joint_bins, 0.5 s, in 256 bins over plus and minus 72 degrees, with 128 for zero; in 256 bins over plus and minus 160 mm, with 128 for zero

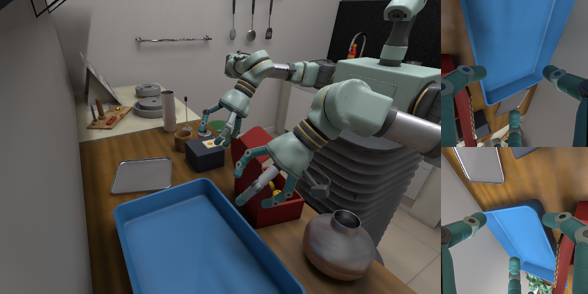R joints 96 32 -81 106 -150 105 95, 610 -119 179, 61 4 -80, -47 83 -31, 82, tips 0 -49 147, 42 24 147, -42 24 147. L joints 93 35 -79 90 -128 82 63, 665 129 181, 53 -29 -79, 77 55 32, 82, tips 0 49 147, 42 -24 147, -42 -24 146. Torso joints 278. Base. Camera 913 429 503, -44 -75 -50, -87 50 2

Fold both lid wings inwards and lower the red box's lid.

130 127 125 137 125 132 138 148 128 128 128 128 128 128 128 128 128 127 133 129 143 123 130 140 147 128 128 128 128 128 128 128 128 128 127 128 128 128
